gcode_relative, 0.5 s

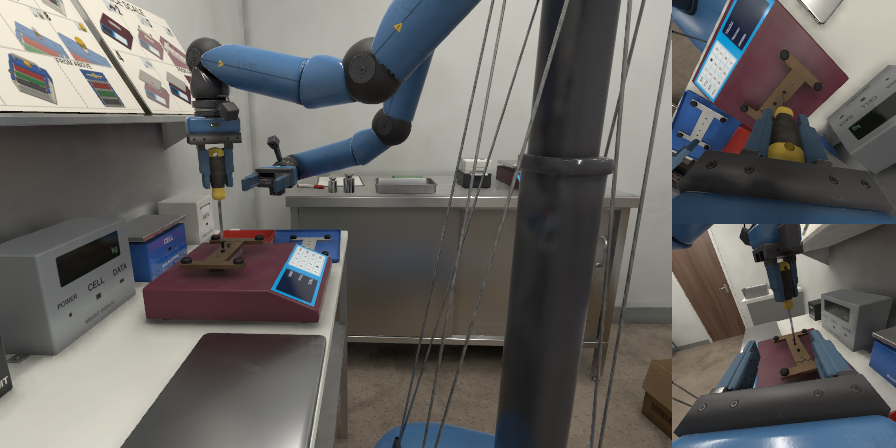R 473 -252 211, 40 91 -6, 91 -40 0, 70. L 555 -99 245, 0 0 -100, 96 27 0, 32. Base. Camera 463 740 363, -16 -96 -25, -99 17 -1

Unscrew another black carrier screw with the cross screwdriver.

T2 G91 G1 X0.9 Y0.6 Z-7.4 A0.0 B0.2 C-25.6 S0.0
